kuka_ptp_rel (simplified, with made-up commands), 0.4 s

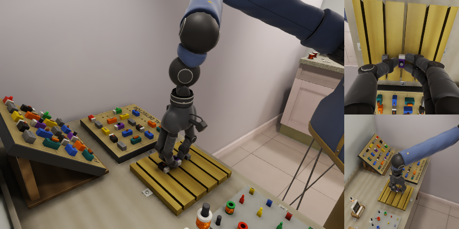R joints 111 9 -109 105 -70 16 139, 670 117 828, 0 0 -100, 69 72 0, 13, tips 0 -18 177, 15 17 178, -15 17 178. Torso joints 524. Base. Camera 667 664 1261, 4 -88 -47, -99 -8 7

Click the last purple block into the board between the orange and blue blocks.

PTP_REL {A1 0.17, A2 0.09, A3 0.14, A4 0.04, A5 -0.13, A6 0.18, A7 -0.04}
GRIP(0.0)
SET_thumb({thumb_x 0.0, thumb_y 32.7, thumb_z -20.8})
SET_index({index_x 0.0, index_y -26.2, index_z -14.5})
SET_middle({middle_x 0.0, middle_y -26.9, middle_z -13.7})
